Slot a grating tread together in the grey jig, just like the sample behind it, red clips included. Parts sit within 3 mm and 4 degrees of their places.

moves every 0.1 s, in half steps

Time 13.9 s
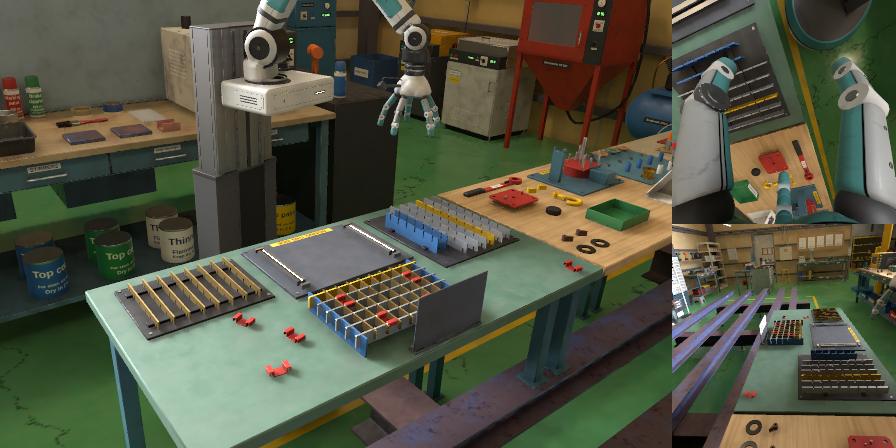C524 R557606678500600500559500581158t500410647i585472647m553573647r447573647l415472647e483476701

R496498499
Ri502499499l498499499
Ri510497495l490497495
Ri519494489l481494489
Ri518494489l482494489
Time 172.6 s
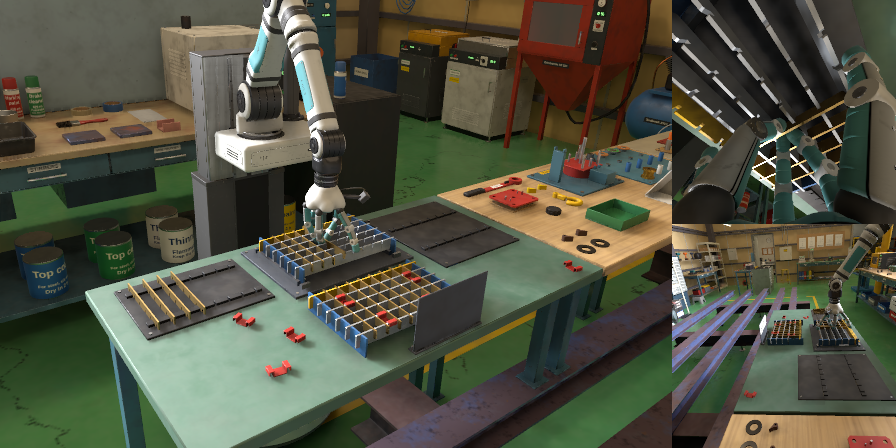C524 R496659588498600500421498439005t500491647i595469642m506509647r492509648l404469642e467516644

Rt500499500m502501500
Rt500495500i501500499m504505500r497504500l499500499
Rt500494500i509497494m505506500r498504500l491497494
Ri513496491m505506500l487496491
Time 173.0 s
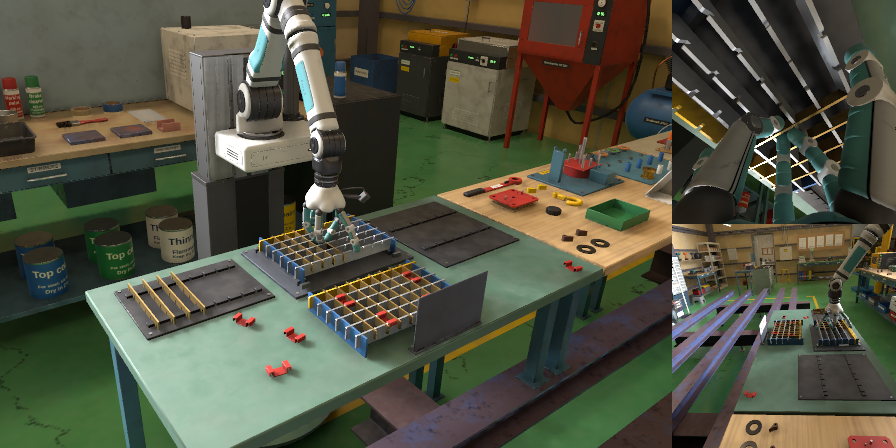C524 R496659589498600500421498439012t500486647i600467639m507511646r492511647l400467639e467516644

Rt500498500i513496491m505505500r499503500l487496491
R498492500i509497493l491497493
R498480500m505504502
R486470493i503499497l497499497
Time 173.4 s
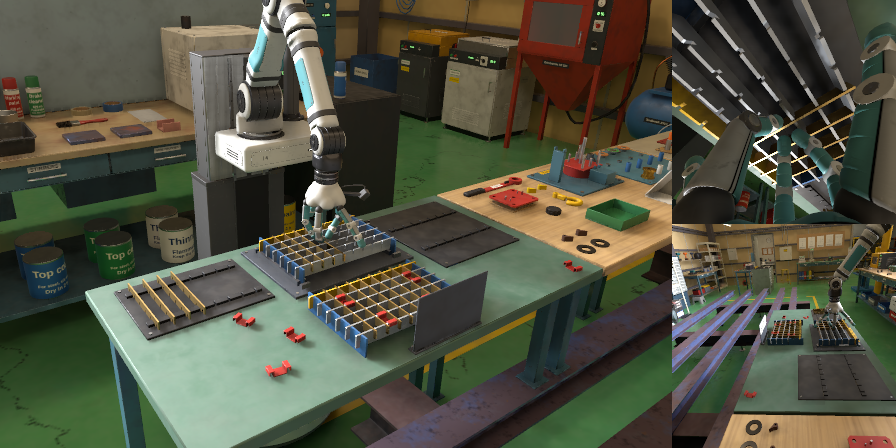C524 R496656588498600500421498439018t500485647i611464631m511515646r491513647l389464631e466516646

R467466481m500499501r500499500
R447470464m497497500
R428476451
R418484443
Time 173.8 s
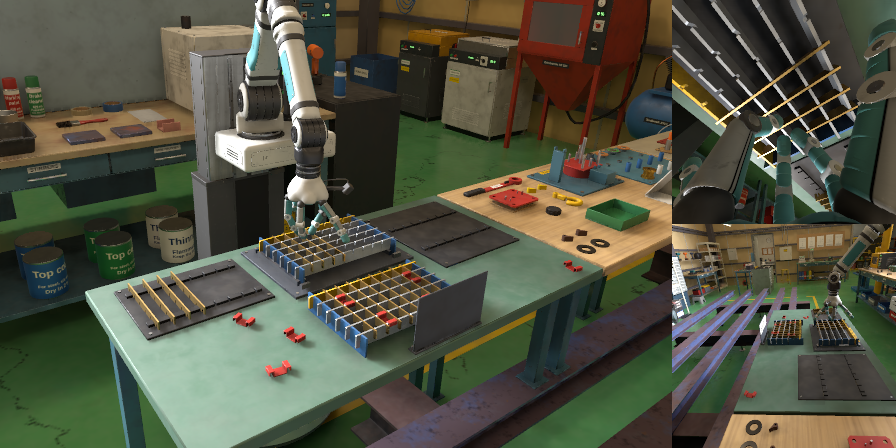C524 R484650579498600500421498439015t500485647i612463629m510513647r491512647l388463629e460514646

R414488439500500498500
R414492441
R414494441m500499500
R416498441
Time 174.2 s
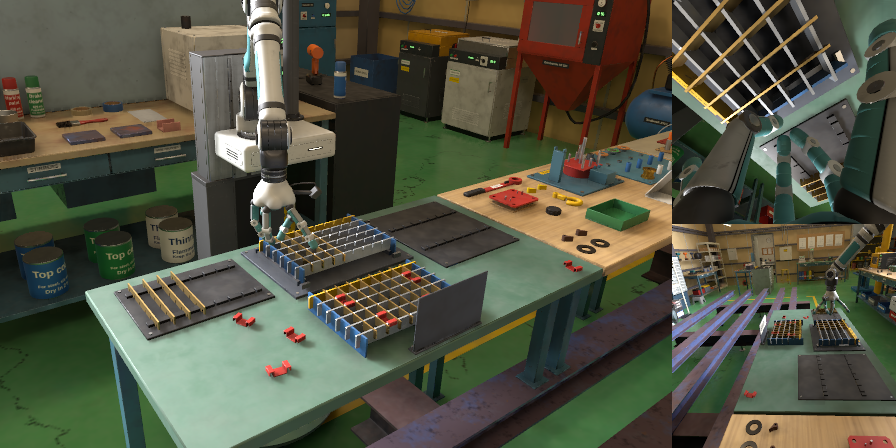C524 R465649566499600500421500439015t500485647i612463629m509512646r491512647l387463629e453516640

R416500441
R414500441498502500500
R414502441
R416506441
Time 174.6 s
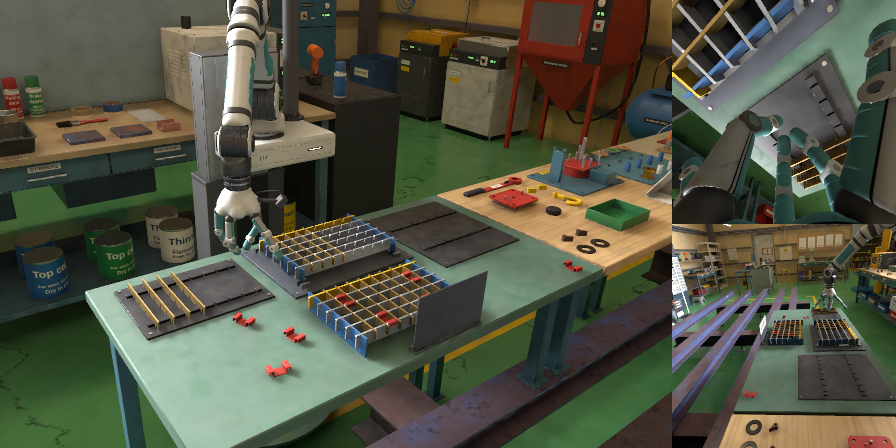C524 R446650553500600500420500439014t500485647i612463629m509512646r491512647l387463629e446521632

R418510441
R418512443
R418516443500502500500
R424524449
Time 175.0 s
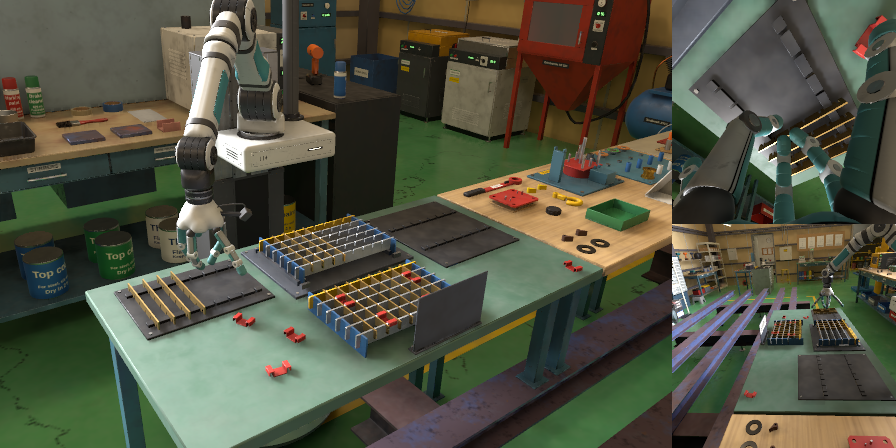C524 R430652541500600500420500440014t500485647i612463629m509512646r491512647l387463629e438529623

R436534458
R459534472
R482526489
R496516500
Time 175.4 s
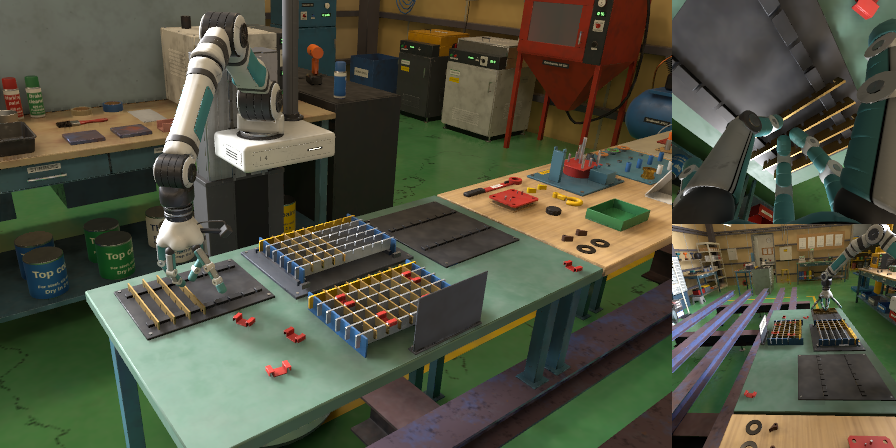C524 R420660534500600501420500440014t500485647i612463629m509512646r491512647l387463629e433538616

R500508504498500500500
R500502502
R500500502
hold
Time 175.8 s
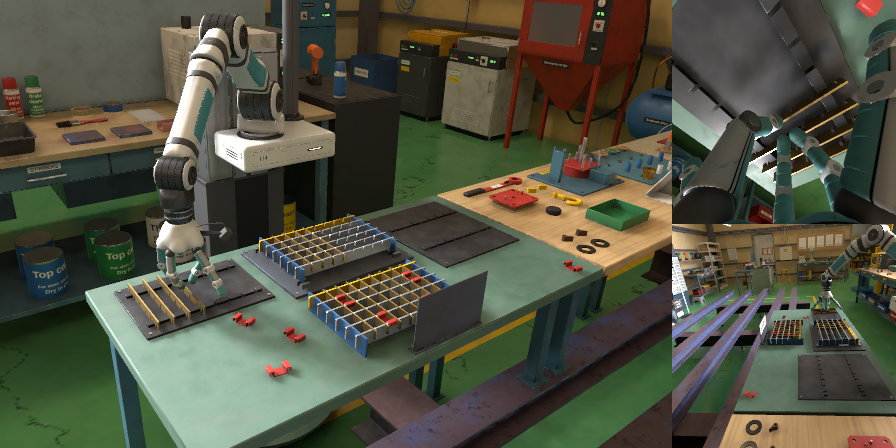C524 R420661534500600500420500440014t500485647i612463629m509512646r491512647l387463629e433538615

hold
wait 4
R502498504
hold
R502498504
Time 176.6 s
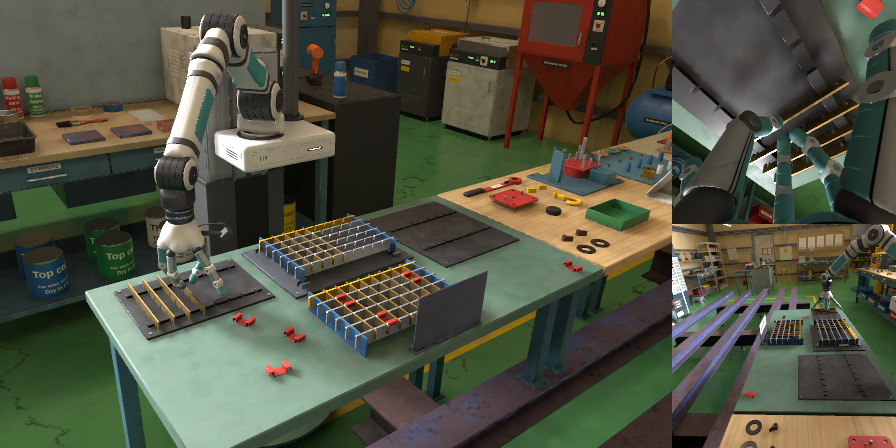C524 R421661534500600500420500440014t500485647i612463629m509512646r491512647l387463629e433538616

hold
hold
R500508504
R498518506t500503499m499499500r501499500
R498522504t500506499m497496500r503496500
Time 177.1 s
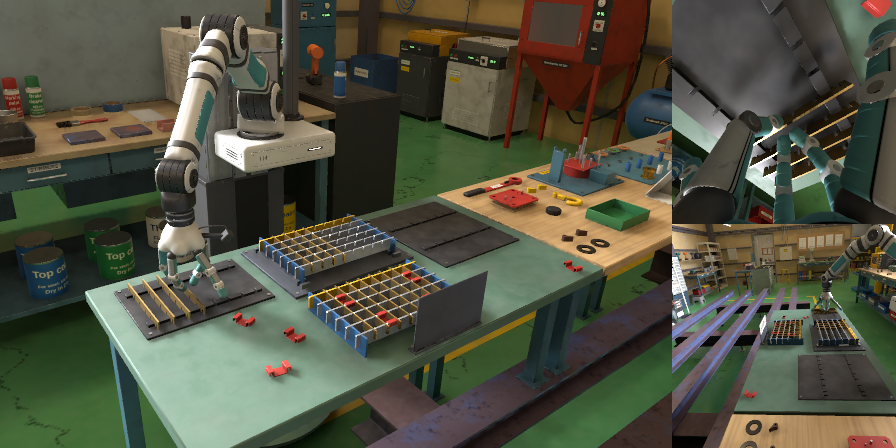C524 R421664535500600500420500440014t500485647i612463629m509512647r491512647l387463629e433539615

R498520502
R500512502t500505500m497496500r503496500
Rt500504501m496496500r504495500
R500498504t500504500m496495501r505494501
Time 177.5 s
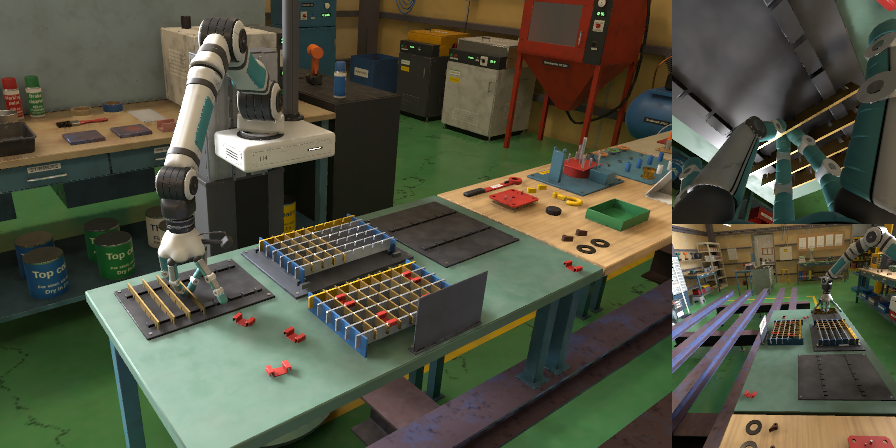C524 R421667535500600500420500440005t500491647i612463629m507509647r493509647l387463629e433541614

R500498504t500501499
Rt500504496i498501502m496496495r504496495l502501502
Rt500506496i496502504r504495493l505502504
Ri494502505r504496494l506502505
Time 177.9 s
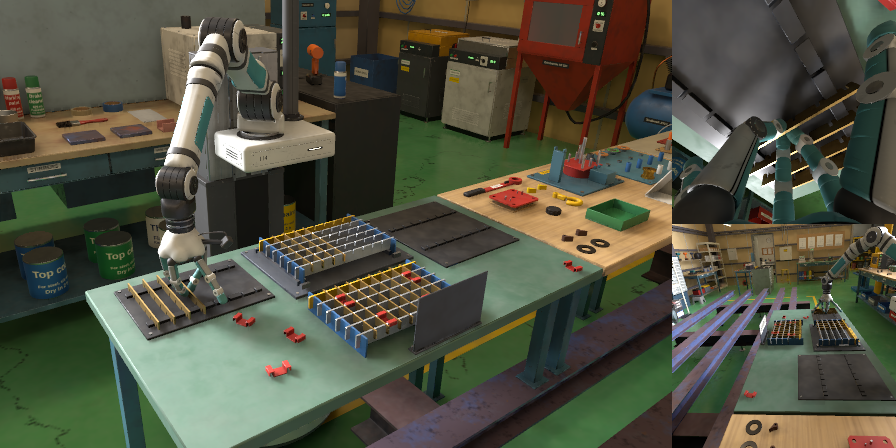C524 R420667535500600500420500440002t500492646i611464631m507507648r494507648l389464631e433541614

Rt500505498i494502505l506502505
R500488502i494502505m496496497r504496497l505501504
R500478502i494502505l505502504
R500470502i494502504l506502504
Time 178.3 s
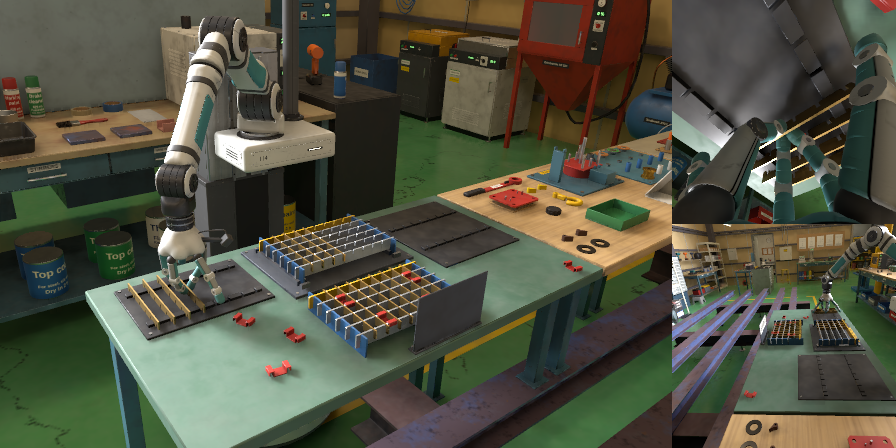C524 R421666535500600500420500440003t500492647i605466636m507508647r494508647l395466635e433539615

R500468502i494502504l506502504
R500472502t500505497i495502503l505502503
R500480502i496501503l504501503
R500490504i497501502l504501502
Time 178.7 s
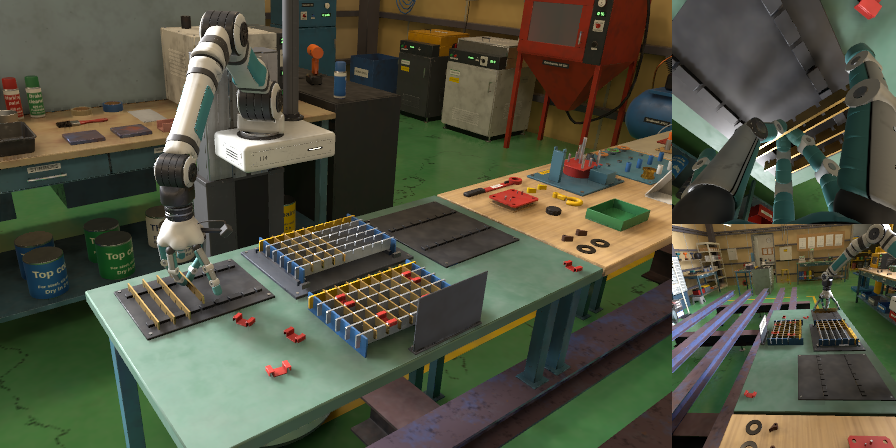C524 R420660535500600500420500440002t500492646i598468641m507508647r494508647l402468640e433537616

hold
hold
hold
R508482508
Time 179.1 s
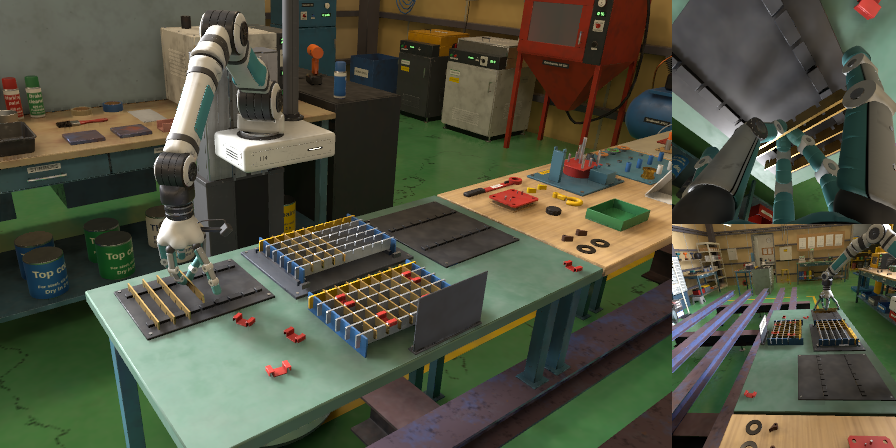C524 R421659535500600500420500440003t500492646i596469642m507508647r494508647l405469641e433537617

R521468517
R545462534
R566464550
R578468557
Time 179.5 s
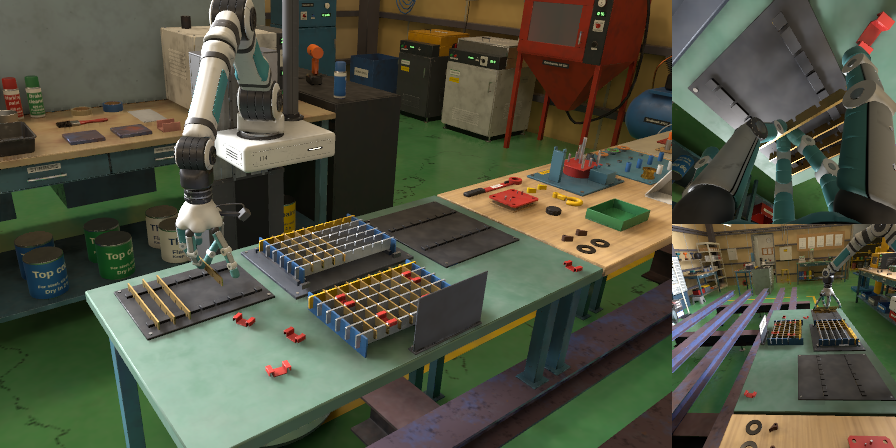C524 R432652543500600500420500440003t500492646i596469642m507508647r494508647l405469641e438529623

R582476561
R582482563500500500500
R582486561
R584488561
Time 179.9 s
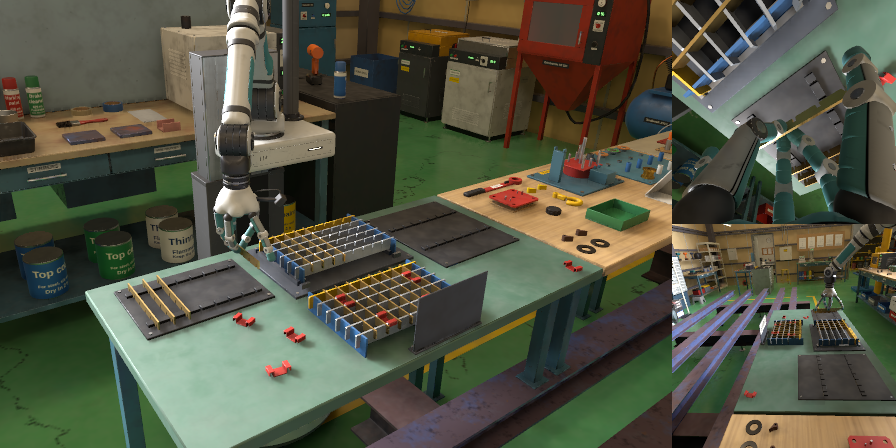C524 R448649554499600499420499440003t500492646i596469642m507508647r494508647l405469641e446520633

R584490563500498500500
R582492563
R582494561
R582496561
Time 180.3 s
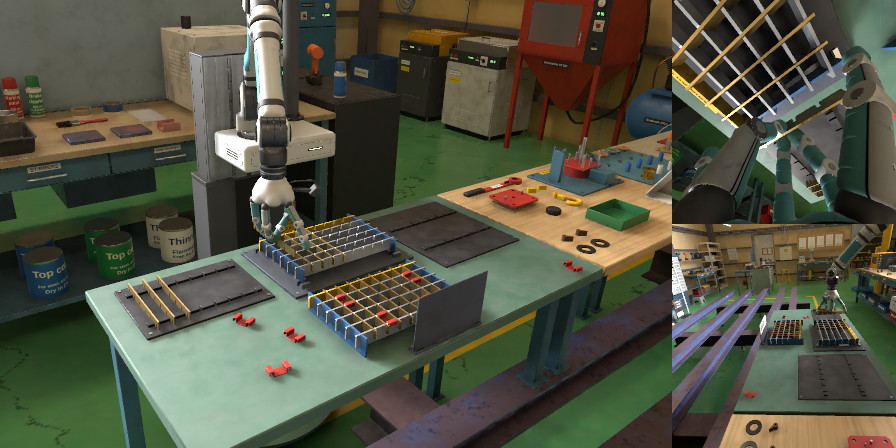C524 R469647569499600499420498439003t500492646i596469642m507508647r494508647l405469641e453515642

R582498563500500500500
R582500561
R582502561
R582504561500500498500
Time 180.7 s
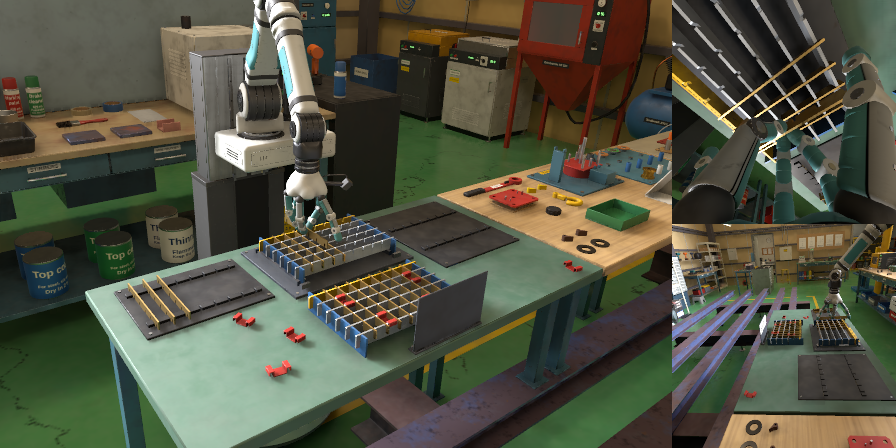C524 R487648583498600498420498439003t500492646i596469642m507508647r494508647l405469641e459513648

R580508561
R576512557
R566516550
R543516532t500504498r504495496
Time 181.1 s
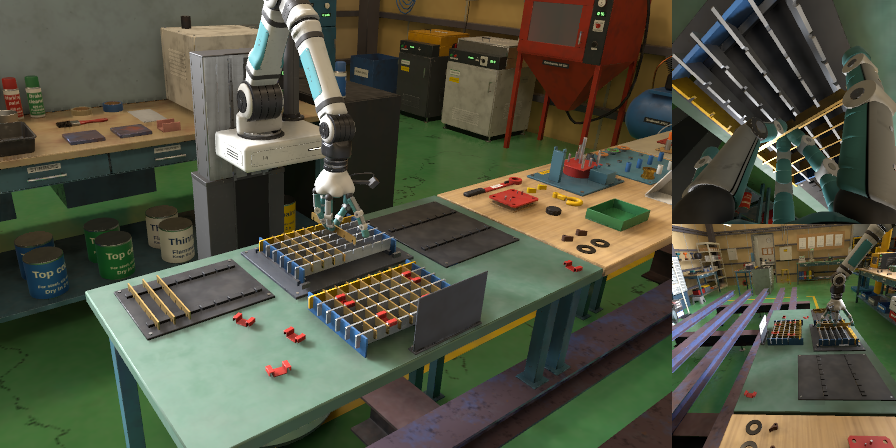C524 R502651593498600498420497439002t500492646i596469642m507508647r494508647l405469641e466512652

R519514517
R504510506
hold
R498500500r504496497
hold
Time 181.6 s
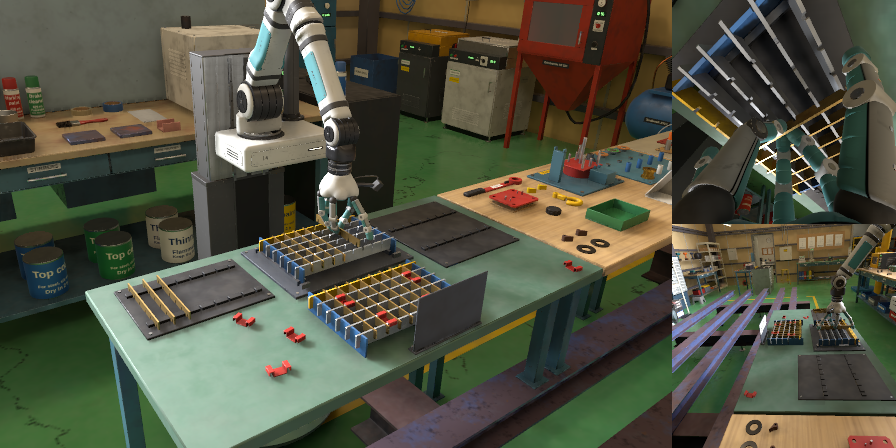C524 R505653595499600498420498439003t500492647i596469642m507508647r494508647l405469641e468513651

R498500500
hold
hold
hold
R496498500498500500500
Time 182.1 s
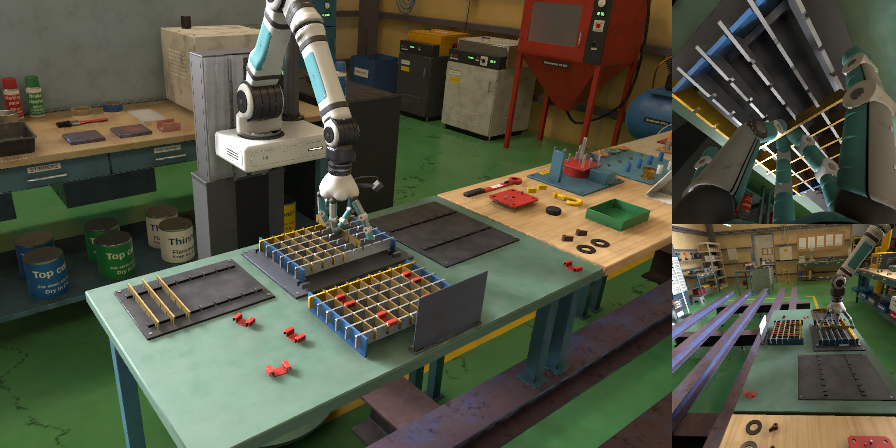C524 R505654595499600498420498439003t500492647i596469642m507508647r494508647l405469641e468514651

hold
R496500500
R494502498
R490506496
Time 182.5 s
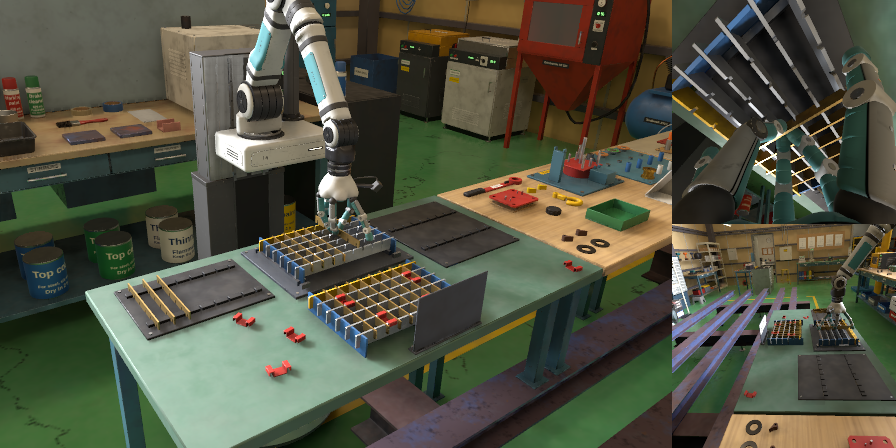C524 R505654595499600497420498439003t500492647i596469642m507508647r494508647l405469641e468514651

R490508494
R490510494500500498500
R492510496
R494508498
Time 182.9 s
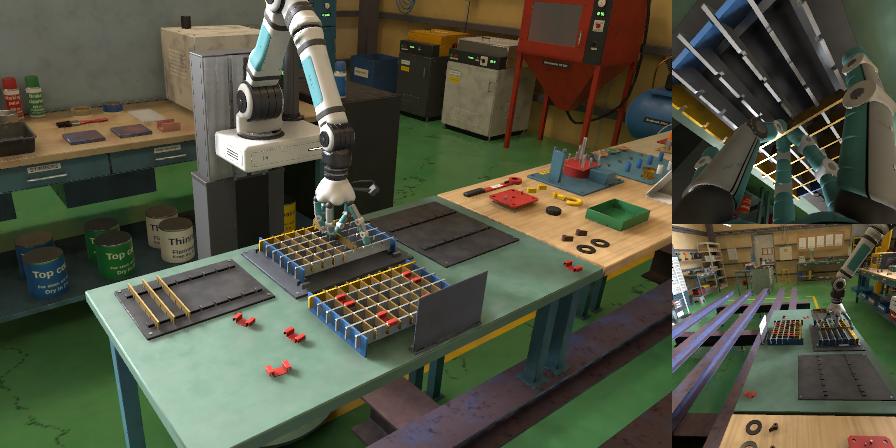C524 R503656594500600497420498439003t500492647i596469642m507508647r494508647l405469641e468514649

R494506498
R494506498
R496506498
R498504500
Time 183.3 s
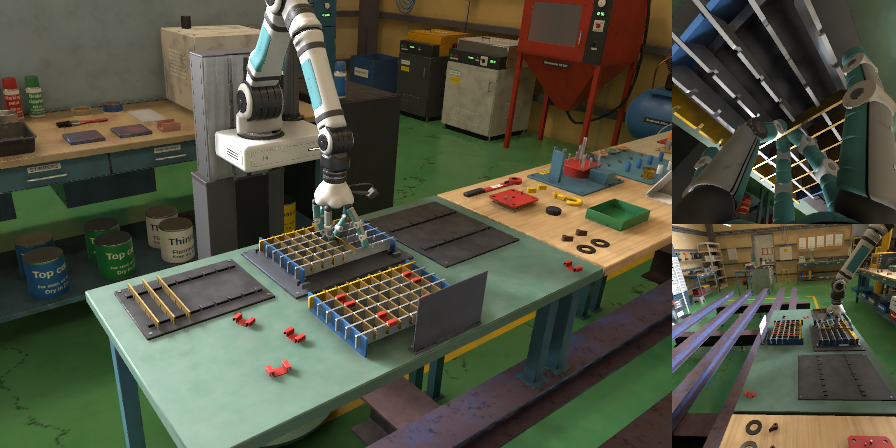C524 R502658593500600498420498439003t500492647i596469642m507508647r494508647l405469641e468515647

hold
hold
hold
hold
hold
